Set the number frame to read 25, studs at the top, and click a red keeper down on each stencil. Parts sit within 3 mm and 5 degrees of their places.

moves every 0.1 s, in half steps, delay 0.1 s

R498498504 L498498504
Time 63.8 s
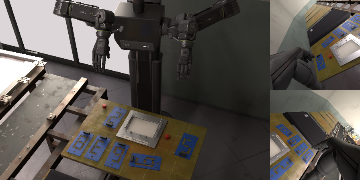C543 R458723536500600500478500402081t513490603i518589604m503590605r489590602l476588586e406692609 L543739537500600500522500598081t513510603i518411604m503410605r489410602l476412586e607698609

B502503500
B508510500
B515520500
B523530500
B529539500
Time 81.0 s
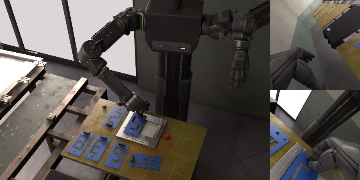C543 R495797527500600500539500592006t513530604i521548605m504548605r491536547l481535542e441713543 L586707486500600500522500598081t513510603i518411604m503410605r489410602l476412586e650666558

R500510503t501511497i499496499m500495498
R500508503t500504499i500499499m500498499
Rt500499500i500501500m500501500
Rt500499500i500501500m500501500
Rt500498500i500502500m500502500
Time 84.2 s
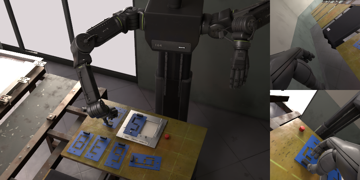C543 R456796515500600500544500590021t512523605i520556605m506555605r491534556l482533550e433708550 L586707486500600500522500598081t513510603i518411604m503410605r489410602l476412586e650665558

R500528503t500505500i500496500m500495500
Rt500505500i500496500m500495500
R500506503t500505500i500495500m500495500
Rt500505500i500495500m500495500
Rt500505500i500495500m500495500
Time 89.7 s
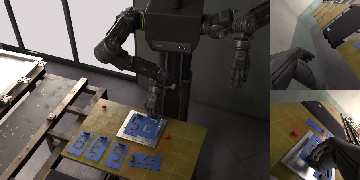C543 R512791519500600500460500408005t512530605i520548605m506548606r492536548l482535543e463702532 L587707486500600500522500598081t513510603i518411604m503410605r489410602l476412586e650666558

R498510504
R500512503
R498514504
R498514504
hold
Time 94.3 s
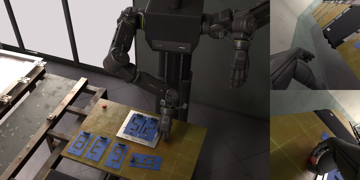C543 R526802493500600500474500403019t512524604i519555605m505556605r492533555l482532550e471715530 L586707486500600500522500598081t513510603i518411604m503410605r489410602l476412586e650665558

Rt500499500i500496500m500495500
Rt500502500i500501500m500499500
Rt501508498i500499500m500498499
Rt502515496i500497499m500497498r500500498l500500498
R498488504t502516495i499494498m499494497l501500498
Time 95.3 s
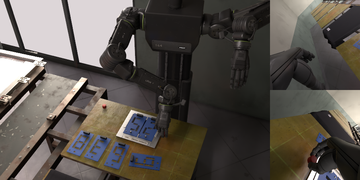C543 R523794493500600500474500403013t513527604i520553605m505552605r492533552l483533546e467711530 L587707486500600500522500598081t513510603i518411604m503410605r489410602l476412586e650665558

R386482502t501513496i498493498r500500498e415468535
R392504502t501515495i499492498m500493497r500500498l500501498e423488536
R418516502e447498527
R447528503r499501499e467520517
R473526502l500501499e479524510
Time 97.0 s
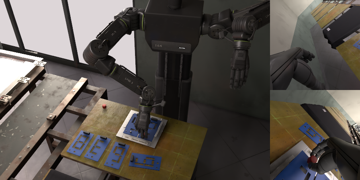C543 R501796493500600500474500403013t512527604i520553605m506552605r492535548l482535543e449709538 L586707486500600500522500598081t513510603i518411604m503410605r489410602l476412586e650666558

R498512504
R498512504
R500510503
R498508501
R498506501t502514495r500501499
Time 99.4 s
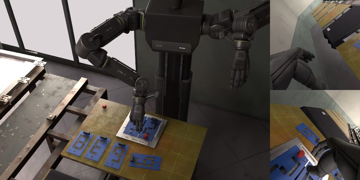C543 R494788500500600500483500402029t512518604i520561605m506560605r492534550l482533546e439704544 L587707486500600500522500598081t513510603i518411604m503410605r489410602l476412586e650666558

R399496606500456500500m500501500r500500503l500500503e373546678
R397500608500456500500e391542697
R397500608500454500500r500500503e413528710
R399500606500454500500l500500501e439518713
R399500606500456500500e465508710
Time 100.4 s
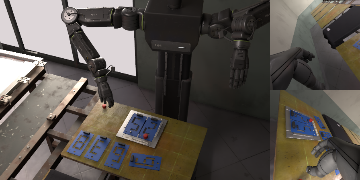C543 R455789540500600500540500408031t512518604i520561605m506561605r492534556l482533550e411712617 L586707486500600500522500598081t513510603i518411604m503410605r489410602l476412586e650665558

R460532542
R475526526
hold
hold
R500500503501500502500
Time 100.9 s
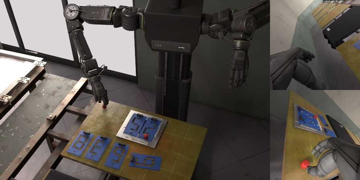C543 R448794546500600499545499411031t512518604i520561605m506561605r492534556l482533550e413711626 L586707486500600500522500598081t513510603i518411604m503410605r489410602l476412586e649665557

hold
hold
hold
R501518502
R503536503
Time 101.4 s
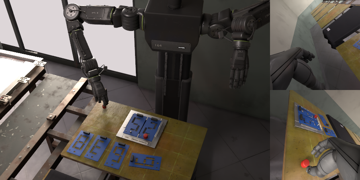C543 R448794546500600500545500411031t512518604i520561605m506561605r492534556l482533550e413711626 L586707486500600500522500598081t513510603i518411604m503410605r489410602l476412586e650665557

R503544503
R503540500t500502500i500497500m500498500
R501528502t500504500i500495500m500495500
Rt500504500i500495500
Rt500504500i500495500m500495500
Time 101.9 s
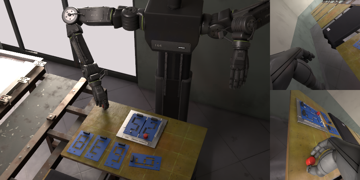C543 R448801546500600500545500411025t512520604i520557605m506558605r492534556l482533550e412712621 L586707486500600500522500598081t513510603i518411604m503410605r489410602l476412586e650665557

Rt500504500i500495500m500495500
R501500502t500504500i500495500m500495500
Rt500504500i500495500m500495500
Rt501500500i499499500m500499500
Rt501506499i499497499m499498499r500500499l500500499
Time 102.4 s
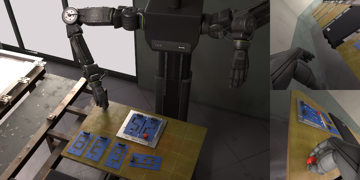C543 R448802546500600500545500411016t512523605i521552606m506552605r492534556l482533550e412712620 L586707486500600500522500598081t513510603i518411604m503410605r489410602l476412586e650665558

Rt501512497i499495498m499496498r500500497l500500498
Rt501516495i499493497m499494497
R501490502l500500498
R501472502t501514495i498491497m500493497r500500498l501500498
R508452494500502500500r500500498
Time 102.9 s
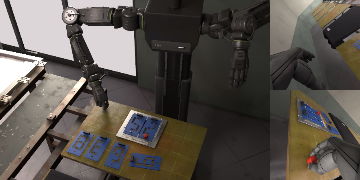C543 R448801546500600500545500411013t512526604i520552605m505551605r492534553l482533548e412712620 L586707486500600500522500598081t513510603i518411604m503410605r489410602l476412586e650665558

R520434478500508500500r500500498l500500498
R538438455500518500500t502514496r500500498l500500498
R553456432500530500500
R564476415500538500500r500500498l500501498
R569488405499544498500
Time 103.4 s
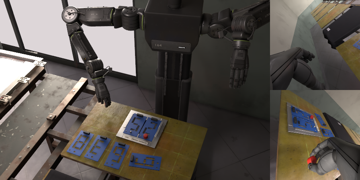C543 R454791539500600501536501407013t512526604i520551605m505551605r492534550l482533545e412712619 L586706486500600500522500598081t513510603i518411604m503410605r489410602l476412586e649665557

R573492404497548500500
R573494404497548500500r500501499l500501499
R575496406497548500500
R575498406497548500500
R574498408497546500500
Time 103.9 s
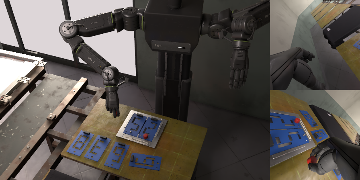C543 R467790520500600501505501400013t512526604i520551605m505551605r492535548l482535543e412715590 L586707486500600500522500598081t513510603i518411604m503410605r489410602l476412586e650665558

R570500409498546501500m500494498r499501499
R565504419500540500500
R557512431500532500500
R542520451500520500500
R525526471
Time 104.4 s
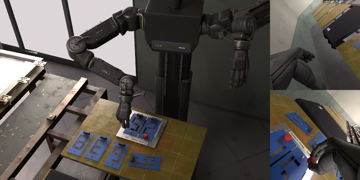C543 R481791503500600501477501403013t512526604i520551605m505551605r491535547l482535543e423721564 L586707486500600500522500598081t513510603i518411604m503410605r489410602l476412586e650665558

R511524488
R503516497497502500500
hold
hold
hold
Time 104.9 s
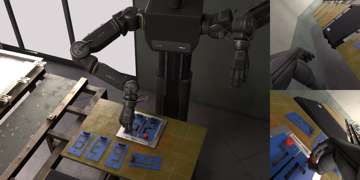C543 R483795500500600500474500403013t512526604i520551605m505551605r491535547l482535543e427724559 L586707486500600500522500598081t513510603i518411604m503410605r489410602l476412586e650665558

hold
R500502503
R500504503
R501508504
R501510502
R501510502
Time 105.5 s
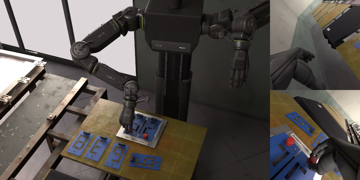C543 R483796500500600500474500403013t512526604i520551605m505551605r491535547l482535543e427725559 L586707486500600500522500598081t513510603i518411604m503410605r489410602l476412586e650665558

R500510503
R500512503
R500512503e503500495
R500512503
R500508503
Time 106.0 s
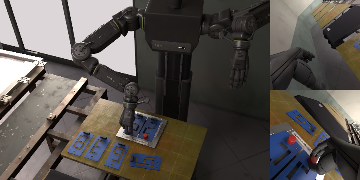C543 R483798500500600500474500403013t512526604i520551605m505551605r491535547l482535543e428726559 L586707486500600500522500598081t513510603i518411604m503410605r489410602l476412586e650665558

R500506503
R500508503
hold
R498500501
hold
Rt501514496i499492498r500501500
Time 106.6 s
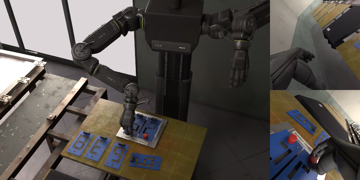C543 R483799500500600499474499403013t512526604i520551605m505551605r491535547l482535543e428726558 L586707486500600500522500598081t513510603i518411604m503410605r489410602l476412586e650666558

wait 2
R500500503
hold
Rt500507498i499497499m500497499
R500498503t500499500i499500500m500500499
Rt500499500i500501500m500501500
Rt500499500i500501500m500502500
R500484503t500498500i500502500m500502500
R500462503t500497500i500503500m500503500
R497432505t501493500i500510499m500508500r500500502l500500502
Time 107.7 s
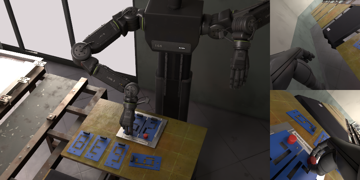C543 R483798500500600500474500403019t512522604i520553606m505553605r491536547l482535543e428726559 L586707486500600500522500598081t513510603i518411604m503410605r489410602l476412586e650666558

R489406512t501495500i500508499r500498505l500499503
R481392524t501498500i500505500r500499503l501497504e469442529
R472388534r500499505l501498504e464438541
R465398542r500499504l500500503e462442551
R463410547l500500502
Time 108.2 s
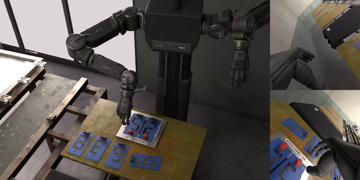C543 R480779503500600499474499403031t513518604i520562605m505561605r492534553l482533548e423717563 L586707486500600500522500598081t513510603i518411604m503410605r489410602l476412586e650665558

R468428543
R473444536r500500501l500500501
R481462524
R489478515
hold
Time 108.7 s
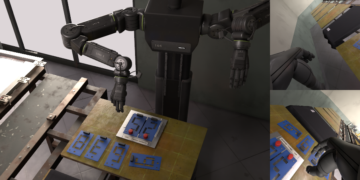C543 R475767510500600499474499403031t513518604i520561605m505561605r492534555l482533550e417710573 L586707486500600500522500598081t513510603i518411604m503410605r489410602l476412586e650666558

hold
hold
hold
hold
hold
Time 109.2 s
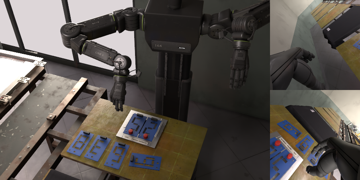C543 R474766510500600500474500403031t513518604i520561605m505561605r492534555l482533550e416710574 L586707486500600500522500598081t513510603i518411604m503410605r489410602l476412586e650666558

hold
hold
hold
hold
hold
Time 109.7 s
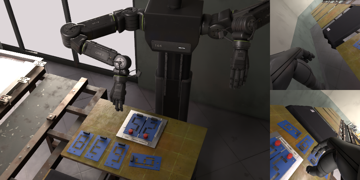C543 R474766511500600500474500403031t513518604i520561605m505561605r492534555l482533550e417710574 L586707486500600500522500598081t513510603i518411604m503410605r489410602l476412586e650666558

done
